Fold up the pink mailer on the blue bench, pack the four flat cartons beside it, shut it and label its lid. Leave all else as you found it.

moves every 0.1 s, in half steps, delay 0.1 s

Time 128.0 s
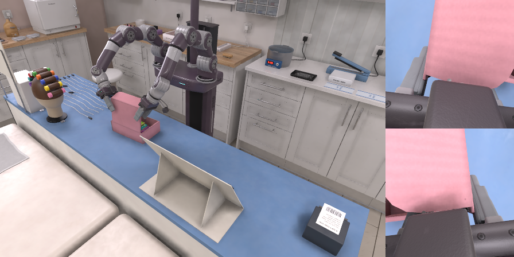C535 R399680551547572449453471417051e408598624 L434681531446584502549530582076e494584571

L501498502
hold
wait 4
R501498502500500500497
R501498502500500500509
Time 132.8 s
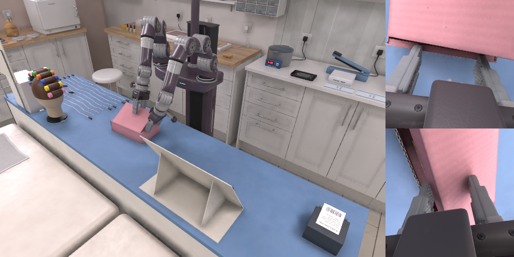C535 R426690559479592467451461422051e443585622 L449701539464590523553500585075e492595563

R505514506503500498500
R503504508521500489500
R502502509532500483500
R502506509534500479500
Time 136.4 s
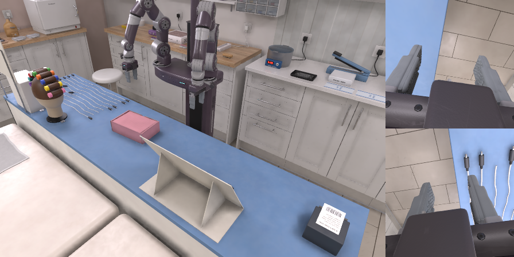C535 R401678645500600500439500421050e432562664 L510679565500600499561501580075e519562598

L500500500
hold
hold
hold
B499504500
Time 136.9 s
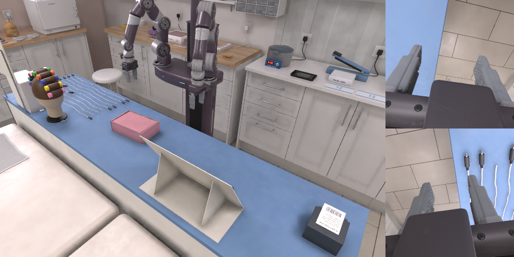C535 R401678646500600500439500421050e432562664 L510680565500600500561501580075e519562598

B498512500
B496521500
R506496498 B494529499
B492537499
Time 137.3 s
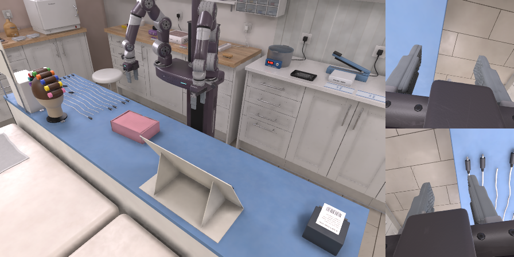C535 R404679644501600500439500421050e436562662 L513679564500600499561500580075e523562596

L503500500500500500500 B490545499
B489552499
B488558499
B487562499
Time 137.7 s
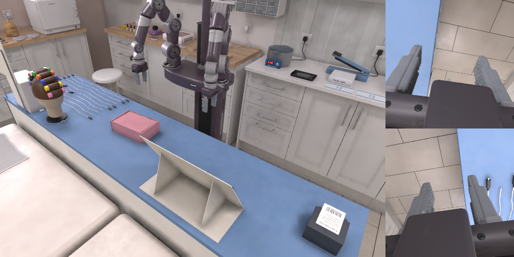C535 R421678636500600500439500421050e452562654 L530679555500600499561500579075e540562588

B486566499
B486570498
B485571498
B485572499
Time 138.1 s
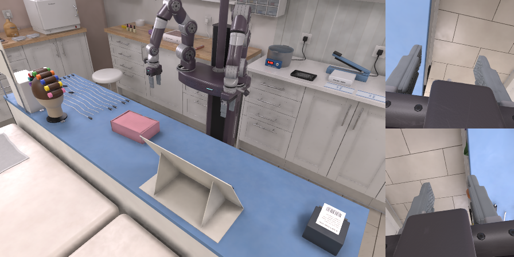C535 R449678623500600500439500421050e484562639 L558680541500600499561500579075e571562573

B485572499
B486570499
B486567498
B487563499
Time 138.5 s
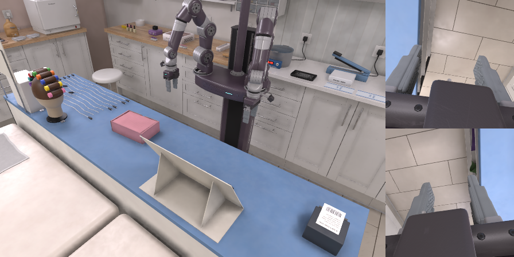C535 R474678611500600500438500421050e504562629 L582680529500600499561500579075e591562563

B487559499
B488554499
B490547499
B492538499
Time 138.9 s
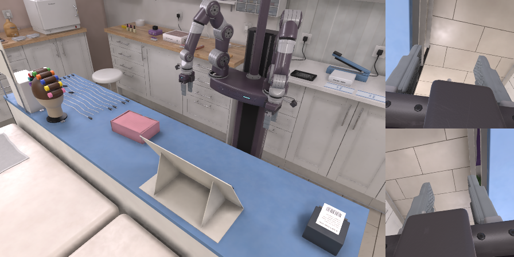C535 R497678600500600500438500421050e528562618 L604680518500600500562500579075e614562551

B494531499
B496523499
B497514500
hold
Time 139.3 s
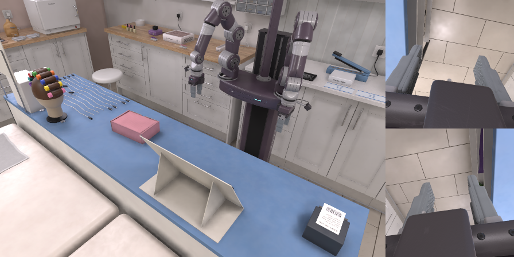C535 R510678594500600500438500422050e541562611 L617680511500600500562500578075e627562544

hold
hold
L500498500
hold
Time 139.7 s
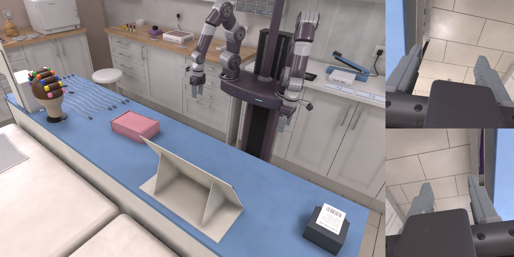C535 R510678594500600500438500422050e541562611 L617680512500600499562500579075e628562544

hold
hold
hold
L499510444484500505504e497508467
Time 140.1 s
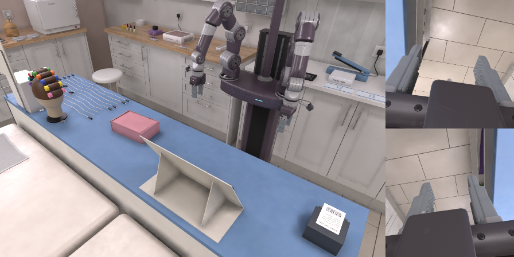C535 R510678594500600500438500422050e541562611 L618680511500600499562500579075e628562544

L502522389468500508500e496518440
L508524361459500507500e499528434
L514518359458500505500e504532443
Re504504502 L523508362457498504500e509534450
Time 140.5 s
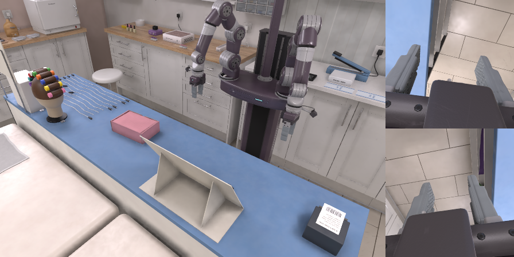C535 R510678593500600500438500422050e541562612 L618684489496598479562519576079e627567532

L535502363454498500500e513532446
Re498498497 L546496364453498499500e519534447
L554492368453498496500
L555498373459498499500
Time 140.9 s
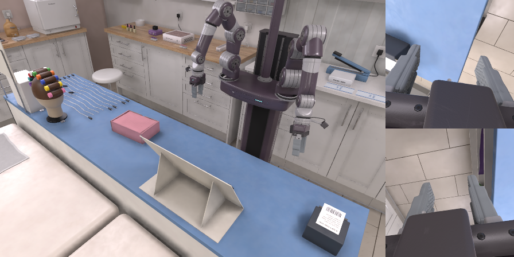C535 R510678594500600500438500422050e541562612 L623685464495589454561539569079e630572523

L551506378465500507500
L535520396476506521500e549552426
Re499500498 L520532415487512536500e560558424
Re505504503 L516534424492516547500e573568425
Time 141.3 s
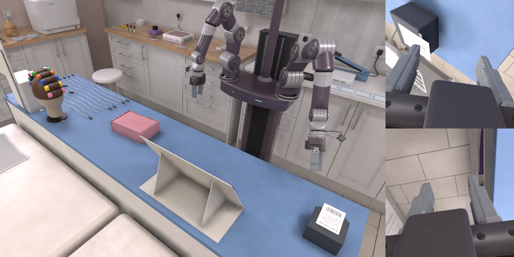C535 R510678594500600500438500422050e541561611 L633687439490575435558558557079e637582510

L532522418485520555500
L556500413475520558500
L580482421465516556500
L585470440465510546500
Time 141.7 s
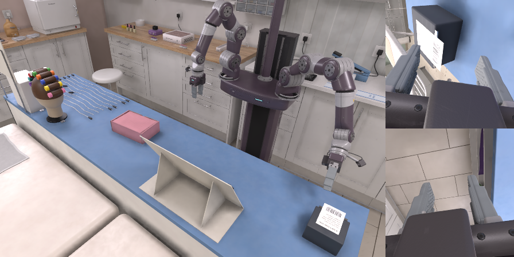C535 R510678593500600500438500422050e541562612 L639692421456558432539581544079e654599496

L556476471477504526500
hold
L501492502497500502500
L498496501
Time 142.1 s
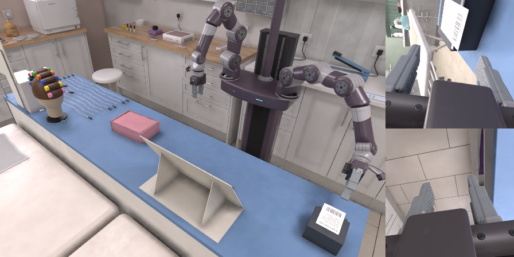C535 R510678593500600500438500422050e541562612 L650688413443536427522593529079e666613495

hold
L494506499497500502460
L477526490486500511460
L458544479475500517460
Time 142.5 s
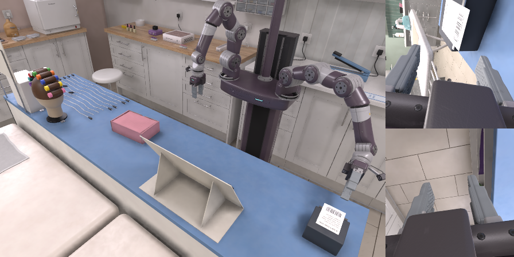C535 R510678593500600500438500422050e541562612 L649689412442534426521594527060e666617493

L451546470472500520485
L454536468476500519500
L460518465483498514500
L468504466489498509500
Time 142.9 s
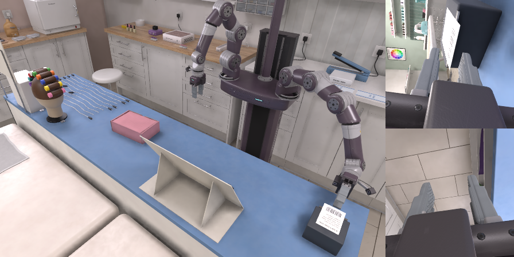C535 R510678593500600500438500422050e541562612 L640698405438513423508599510030e661637490

L482498481494498505500
hold
hold
hold
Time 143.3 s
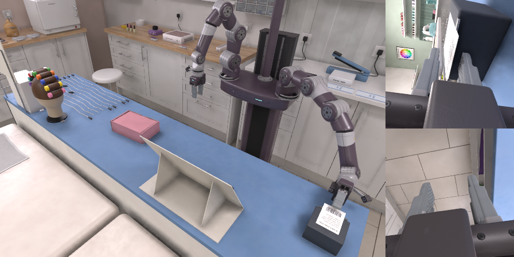C535 R510678593500600500438500422050e541562612 L637698402438508422505600507030e659641489

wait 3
L498496504
hold
hold
L500496503500500500470
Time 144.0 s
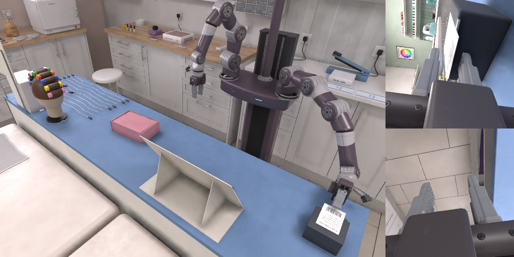C535 R510678593500600500438500422050e541562612 L637698402439508422505600507030e659640489

hold
hold
hold
hold
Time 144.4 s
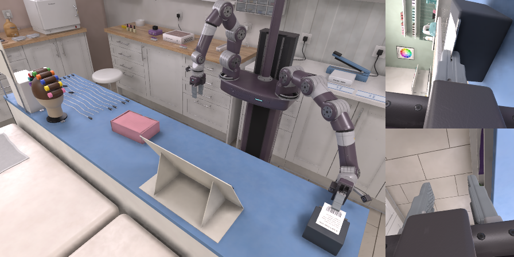C535 R510678593500600500438500422050e541562612 L637698402439508422505600507000e659640489

L505480509
L513456520500500497500
L523432533505500493500
L527414540509502493500
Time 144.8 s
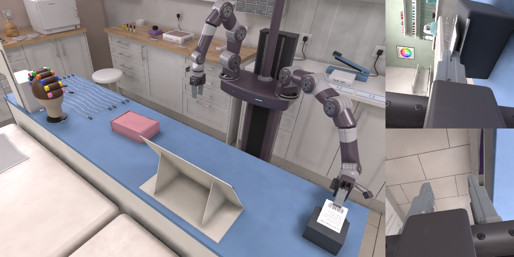C535 R510678593500600500438500422050e541562612 L639691405439511421507599508000e661630490

L503418562509506493500
L464434590505514493500
L440444611502518496500
L433448619502520499500
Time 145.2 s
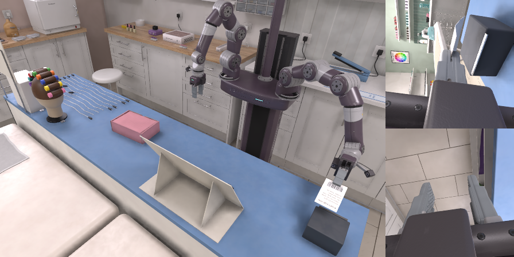C535 R510678593500600500438500422050e541562611 L635677422435517426512598512000e661607496

L435450621503522498500
L436454622502524496500
L436456625500522497500
L436462625502522499500
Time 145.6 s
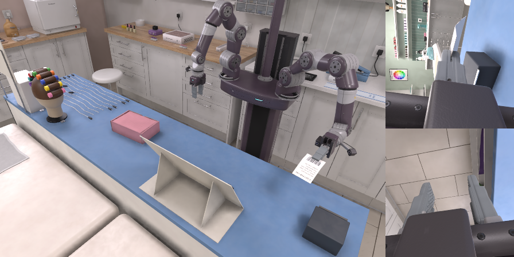C535 R510678593500600500438500422050e541562611 L624669443427520434516598512000e658594503

L433466625503522498500
L429472623502522496500
L425478621500522497500
L422484623502524499500
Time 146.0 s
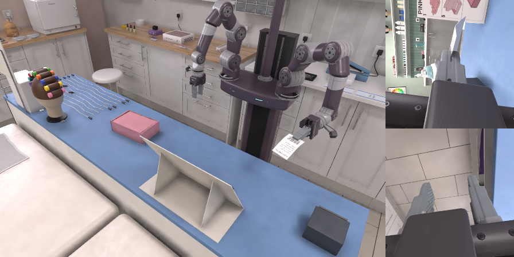C535 R510678594500600500438500422050e541562611 L610662468420523444520597511000e653583512

L424492626503524498500
Re501500502 L430496627503522498500e474486513
L435502631503522498500e474496518
Re496498498 L441508631502524496500e471504531
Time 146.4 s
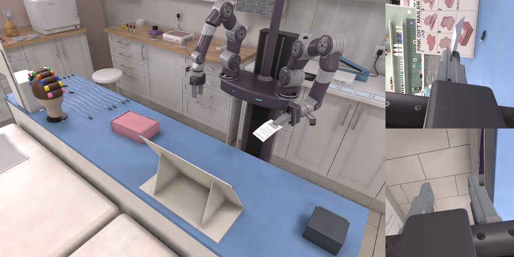C535 R510678594500600500438500422050e541562612 L595661494413525457523597510000e647578517

Re491494495 L439530630503532495500e466522524
Re489494493 L437550621505544493500e463542489
L456548586505538493500
L483524539
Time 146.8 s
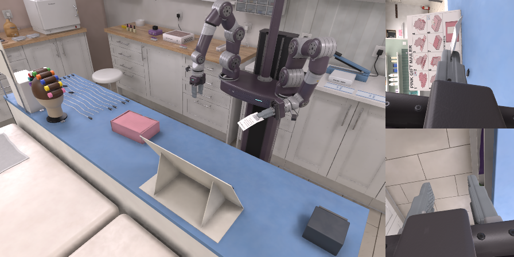C535 R510678594500600500438500422050e541561611 L583668519407530479529595506000e640582520

hold
L501500504500502500500
hold
hold
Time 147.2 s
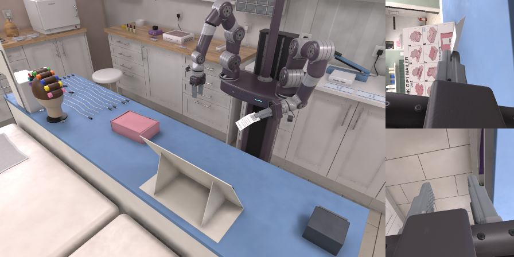C535 R510678594500600500438500422050e541561611 L582670522406531483530595505000e639585518

B500497500
L500498500 B501491501
B502482503
B504473504
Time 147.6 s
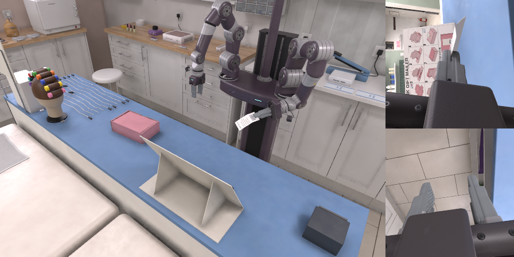C535 R509678594500600500438500421050e539561612 L581670522406530483530595505000e637585519

B505464505
B506457505
B506450506
B507443507
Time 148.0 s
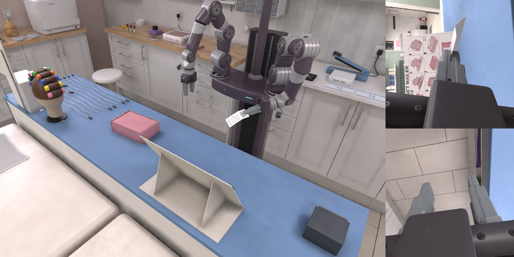C535 R495678601500600500439500421050e527561618 L568670530407531482530595506000e626585527

B508438509
B509434509
B509431509
B509428509
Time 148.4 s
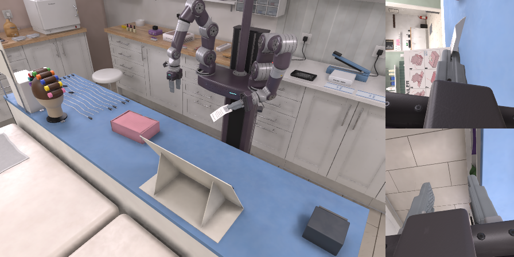C535 R469678614500600500441500419050e499561633 L544670545407531479530595506000e601585544

B510427510
B510426510
B509428510
B509431509
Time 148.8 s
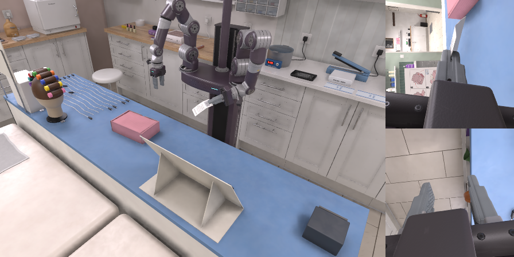C535 R445678624500600500444500417050e478561642 L522670557408531477530595507000e582585556

B509434509
B508438508
B507444507
B507451506
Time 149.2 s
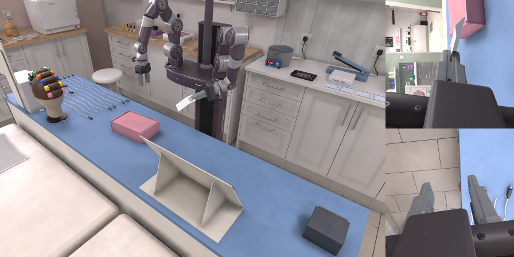C535 R419678635500600500446500416050e448561655 L497670570408531474530595508000e554585572

B506458506
B504465505
B503473504
B502482502
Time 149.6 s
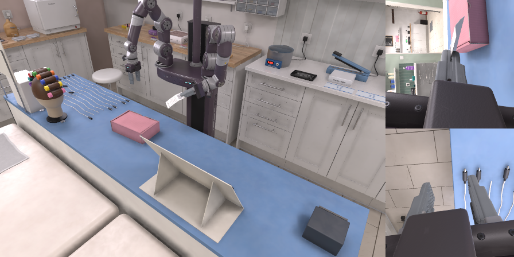C535 R406679640500600500447500415050e437561660 L486670576409531473530595508000e544585578

L504500500 B501491501
hold
hold
hold
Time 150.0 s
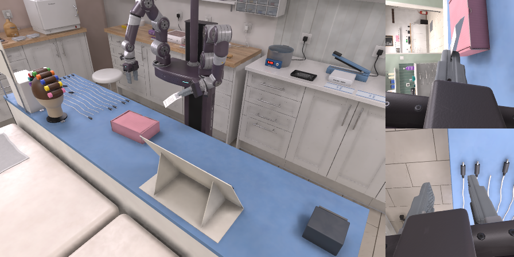C535 R404678641500600500447500415050e432561662 L483670578409531473530595508000e540585581

hold
hold
R496502467500520500485 L454480475498488501500
R495504432497538499500 L410464450498476504500
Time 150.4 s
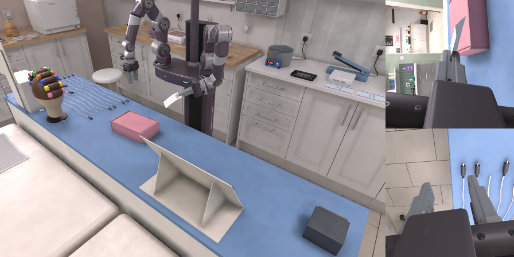C535 R404678641500600500446500416050e432561662 L483670577409531472530595509000e540585581

R490506416497544499500 L383458452496472505500
R490506419497544499500 L383462467494470506500
R494506419496546500500 L382470489495468508500
R496506418496548500500 L382482507497470507500
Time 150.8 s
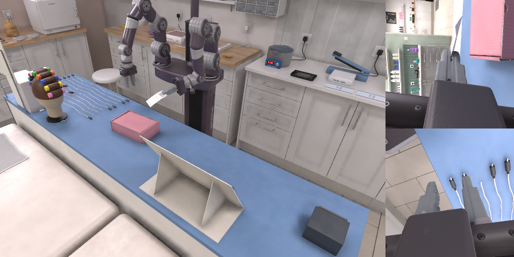C535 R402680621500600499420499440035e428565651 L456663567417527452524596512000e504578594

R497506415494548499500 L386496540497472507500
R494506414494548499500 L397508566497472507500
R494504414496548500500 L414534547497466507500
R494504414496550500500 L427562503495460508500
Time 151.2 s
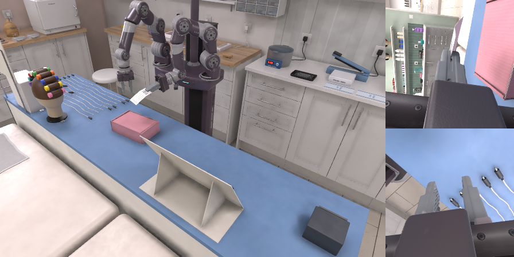C535 R401681604500600497404499471035e426569641 L435665576428522434517597514000e483584615

R494506412496550500500 L441588466495458508500
R494506412494548499500 L452602452496460505500
R494506412496548500500 L471594461499472503500
R496504413496548500500 L488578481
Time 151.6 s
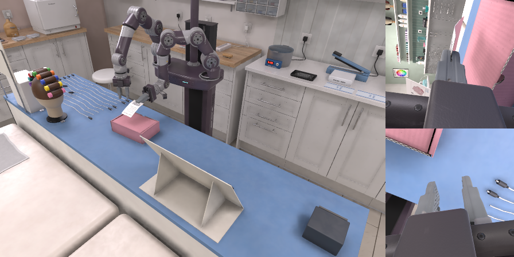C535 R399683588499600495400499501035e425574633 L424682568446518418510598514000e469601618

R497504415496548500500 L500560493
R497504415496548500500 L502548496
R496504413494548501500 L501536497
R494506414494546501500 L500524500
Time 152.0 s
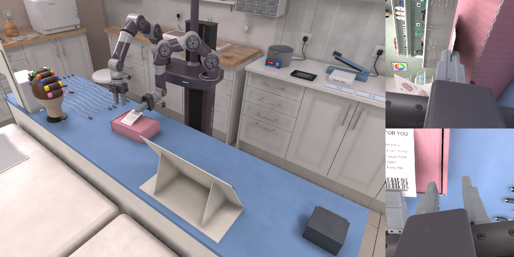C535 R398684570497600494407499536035e424582623 L423694566448517416509598515000e463615617

R496504441496532500500 L502512499
L503504501
hold
hold
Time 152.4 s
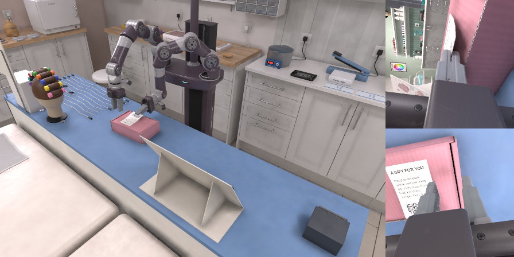C535 R397685560496600493415500552035e424588616 L423697566448518416509598515000e462619616

hold
R502498499
R502498499500502500500 L502498499
R503496498 L503500498
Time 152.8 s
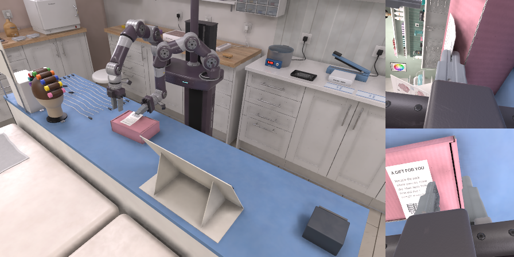C535 R397685560496600493415500553035e424588616 L423697566448518416509598515000e462618616

R503496498
hold
hold
R530518469 L505498497
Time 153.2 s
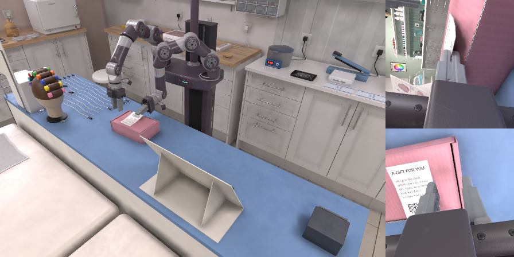C535 R397685560496600493415500553035e424588616 L423697566448518416509598515000e462619616

R556536439 L507498493498498501500
R565548427
R559546435
R538540462
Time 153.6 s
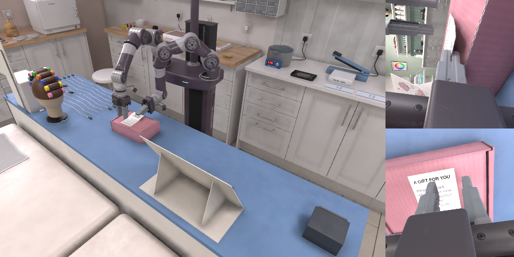C535 R408693547496600493415500553035e429600607 L424697565449517416509599515000e462619615

R518532487
R506522499
R503514501
R502508499
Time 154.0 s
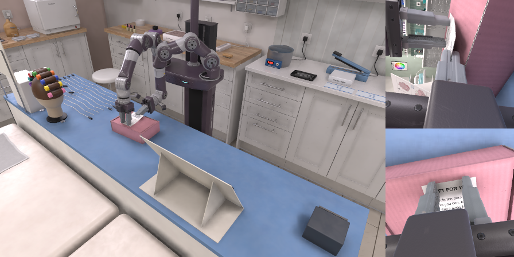C535 R410698545496600493415500553035e430603605 L424697565449517416509599514000e462619615

hold
hold
L501498502500500500514
hold
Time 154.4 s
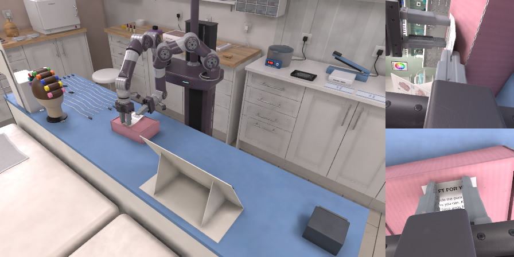C535 R410698545496600493415500553035e430604605 L424696565449516416509599514011e462619615

hold
hold
L501504502
R503506501 L501500502
L505496508
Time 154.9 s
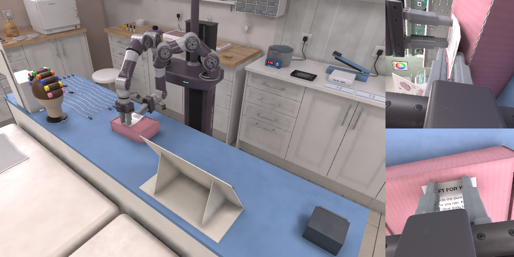C535 R410698545496600493415500553035e430604605 L424696565449517416509599514012e462619615

L515494524
L533488522
L551474499
R503498501 L567464472
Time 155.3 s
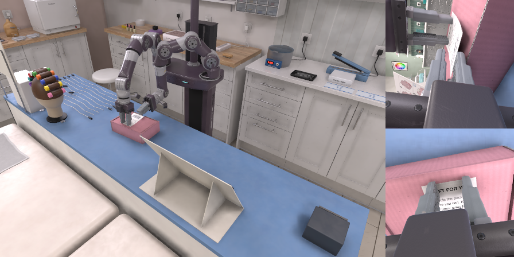C535 R410698545496600493415500553035e430604605 L428694568449517416509599514014e464615617

R504486502 L577458454
R514478519 L564438467500504500500
R531482549 L536408501502514499500
R534496559 L510384531501520497500
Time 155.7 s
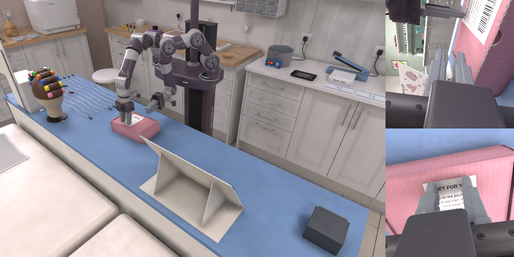C535 R412696547496600493415500553035e431598607 L441684561446518418510598515014e473601610

R520510537 L503378543501524497500
R506518510 L505382542502528496500
R500520500 L509384537504532495500
R502512499 L530404514502534496500
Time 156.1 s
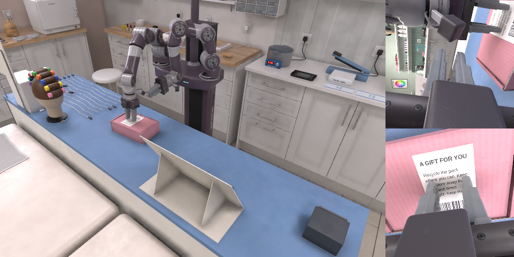C535 R416698553496600493415500553035e432597608 L443660570433522429516598515014e492576614

L561438481502534496500
R502500503 L587478465501534494500
R502486503 L605514479503534493500
R511476517 L607544506503532493500
